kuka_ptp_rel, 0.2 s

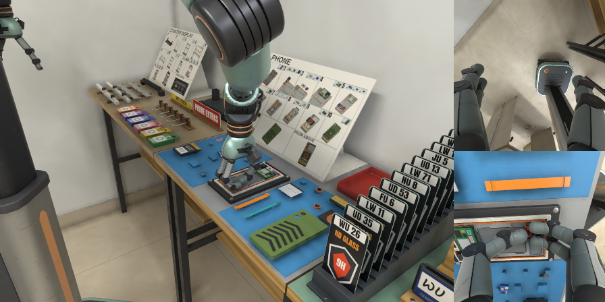R joints -41 39 100 35 -57 -124, 184 -423 805, 1 1 -100, -66 76 0, 2, tips 0 -11 130, 12 8 131, -12 8 131. L joints 14 20 102 21 -115 95, 469 332 1027, 0 0 -100, 0 -100 0, 126, tips 0 75 145, 12 -74 147, -12 -74 147. Torso joints 890. Base. Camera -541 -487 1283, 88 11 -46, 12 -99 0

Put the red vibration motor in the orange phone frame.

R: PTP_REL {A1 0.42, A2 -0.91, A3 -0.90, A4 -0.68, A5 0.46, A6 -0.68}
R: GRIP(0.0)
